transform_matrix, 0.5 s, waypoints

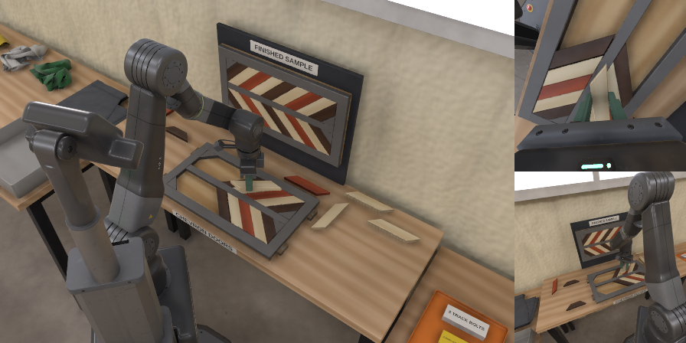R 300 -354 80, 0 0 -100, 97 -24 0, 30. Base. Camera -690 -170 1124, 70 -15 -70, -21 -98 -1
matrix: 0.235 0.972 -0.004 0.300 0.972 -0.235 0.000 -0.354 -0.001 -0.004 -1.000 0.080; gripper: 0.030
base: 0.000 0.000 0.000

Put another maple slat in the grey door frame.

matrix: 0.089 0.996 0.000 0.389 0.996 -0.089 0.004 -0.309 0.004 0.000 -1.000 0.067; gripper: 0.020
